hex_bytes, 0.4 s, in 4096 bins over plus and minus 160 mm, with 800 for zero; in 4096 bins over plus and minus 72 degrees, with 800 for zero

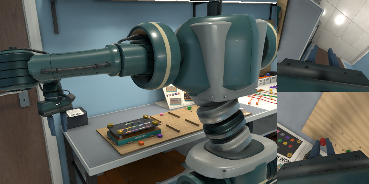R 391 393 1373, 0 100 1, -19 1 -98, 20. L -314 323 792, 0 100 0, -69 0 -73, 35. Base. Camera 448, -1 24 97, 100 6 0

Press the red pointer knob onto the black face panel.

4DDC0577880480080FFFF800800800800800800AF6800800800
